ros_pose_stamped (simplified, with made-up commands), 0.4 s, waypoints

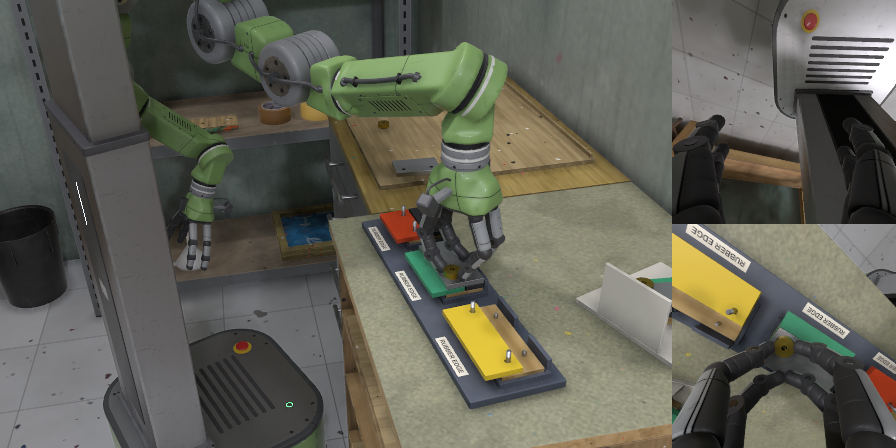R 177 -659 923, 0 0 -100, -29 96 0, 18, tips 18 -16 146, 18 17 146, -18 7 143, -18 -7 143. L 59 188 552, -42 0 -91, 0 -100 0, 126, tips 18 74 147, 18 -74 147, -18 -74 147, -18 74 147. Base. Camera -379 -1274 1465, 44 74 -50, 84 -53 -5
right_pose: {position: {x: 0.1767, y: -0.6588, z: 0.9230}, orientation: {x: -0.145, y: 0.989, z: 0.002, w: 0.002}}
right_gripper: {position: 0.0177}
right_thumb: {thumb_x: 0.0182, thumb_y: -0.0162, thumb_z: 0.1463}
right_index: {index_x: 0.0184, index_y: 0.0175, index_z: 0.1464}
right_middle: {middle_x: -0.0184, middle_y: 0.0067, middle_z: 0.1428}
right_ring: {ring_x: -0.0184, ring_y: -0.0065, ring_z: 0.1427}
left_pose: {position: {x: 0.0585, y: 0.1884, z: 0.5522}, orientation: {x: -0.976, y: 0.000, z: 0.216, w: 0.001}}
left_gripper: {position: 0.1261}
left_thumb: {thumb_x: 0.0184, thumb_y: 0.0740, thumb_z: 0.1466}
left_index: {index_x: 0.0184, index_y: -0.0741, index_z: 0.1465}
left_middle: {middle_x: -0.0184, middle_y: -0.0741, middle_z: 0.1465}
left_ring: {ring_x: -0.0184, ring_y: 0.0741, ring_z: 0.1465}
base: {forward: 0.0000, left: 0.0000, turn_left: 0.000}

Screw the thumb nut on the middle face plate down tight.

right_pose: {position: {x: 0.1773, y: -0.6623, z: 0.9234}, orientation: {x: -0.044, y: 0.999, z: 0.002, w: 0.002}}
right_gripper: {position: 0.0022}
right_thumb: {thumb_x: 0.0182, thumb_y: -0.0018, thumb_z: 0.1404}
right_index: {index_x: 0.0184, index_y: -0.0041, index_z: 0.1374}
right_middle: {middle_x: -0.0184, middle_y: -0.0039, middle_z: 0.1378}
right_ring: {ring_x: -0.0184, ring_y: 0.0041, ring_z: 0.1377}
left_pose: {position: {x: 0.0586, y: 0.1887, z: 0.5522}, orientation: {x: -0.976, y: 0.000, z: 0.216, w: 0.001}}
base: {forward: -0.0001, left: -0.0001, turn_left: 0.000}
